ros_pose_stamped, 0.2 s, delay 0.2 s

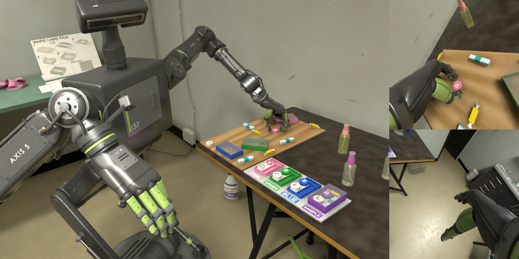R 380 -327 249, 0 0 -100, 100 0 0, 96, tips 15 -12 123, 21 106 124, 4 106 125, -13 107 122, -28 104 102. L 343 514 28, 1 0 -100, -90 -43 0, 36, tips 16 -21 124, 24 -72 125, 6 -72 125, -10 -40 66, -22 -39 60. Base. Camera 709 -628 620, -51 74 -44, 84 53 -8
right_pose: {position: {x: 0.3795, y: -0.3270, z: 0.2493}, orientation: {x: -0.707, y: -0.707, z: 0.000, w: 0.001}}
right_gripper: {position: 0.0960}
right_thumb: {thumb_x: 0.0149, thumb_y: -0.0120, thumb_z: 0.1231}
right_index: {index_x: 0.0211, index_y: 0.1056, index_z: 0.1242}
right_middle: {middle_x: 0.0039, middle_y: 0.1063, middle_z: 0.1253}
right_ring: {ring_x: -0.0126, ring_y: 0.1067, ring_z: 0.1216}
right_little: {little_x: -0.0282, little_y: 0.1043, little_z: 0.1022}
left_pose: {position: {x: 0.3428, y: 0.5137, z: 0.0278}, orientation: {x: -0.846, y: 0.533, z: -0.003, w: 0.000}}
left_gripper: {position: 0.0361}
left_thumb: {thumb_x: 0.0156, thumb_y: -0.0213, thumb_z: 0.1244}
left_index: {index_x: 0.0238, index_y: -0.0723, index_z: 0.1252}
left_middle: {middle_x: 0.0058, middle_y: -0.0724, middle_z: 0.1250}
left_ring: {ring_x: -0.0103, ring_y: -0.0403, ring_z: 0.0660}
left_little: {little_x: -0.0215, little_y: -0.0395, little_z: 0.0598}
base: {forward: 0.0000, left: 0.0000, turn_left: 0.000}

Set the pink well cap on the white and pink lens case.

right_pose: {position: {x: 0.3794, y: -0.3273, z: 0.2493}, orientation: {x: -0.707, y: -0.707, z: 0.000, w: 0.001}}
left_pose: {position: {x: 0.3422, y: 0.5134, z: 0.0214}, orientation: {x: -0.846, y: 0.533, z: -0.003, w: 0.001}}
left_gripper: {position: 0.0347}
left_thumb: {thumb_x: 0.0147, thumb_y: -0.0235, thumb_z: 0.1243}
left_index: {index_x: 0.0238, index_y: -0.0712, index_z: 0.1252}
left_middle: {middle_x: 0.0058, middle_y: -0.0713, middle_z: 0.1250}
left_ring: {ring_x: -0.0104, ring_y: -0.0405, ring_z: 0.0659}
left_little: {little_x: -0.0212, little_y: -0.0394, little_z: 0.0590}
base: {forward: -0.0001, left: 0.0000, turn_left: 0.000}
